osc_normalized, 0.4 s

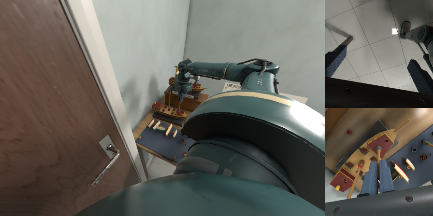R 364 -562 204, 0 1 -100, -97 24 0, 5. L 76 426 76, -1 1 -100, -1 -100 -1, 110. Base. Head -49 41. Camera 85 -63 622, 49 -57 -66, -75 -66 0

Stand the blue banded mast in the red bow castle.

[0.000, 0.000, 0.000, 0.000, 0.000, 0.000, 0.64, 0.000, 0.000, 0.000, 0.000, 0.000, 0.000, -1.00, 0.000, 0.000, 0.000, 0.000, 0.000]
